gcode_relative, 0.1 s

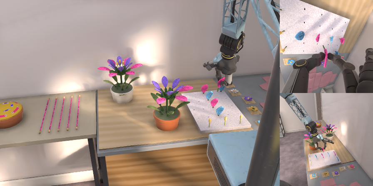R 764 -26 187, 36 -7 -93, 92 22 33, 4, tips 0 -15 176, 30 121 160, 0 11 178, -30 119 161. Camera -433 467 864, 86 -6 -51, -9 -100 -3

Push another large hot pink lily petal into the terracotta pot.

G91 G1 X3.6 Y11.4 Z6.1 A3.0 B1.6 C6.2 S1.0
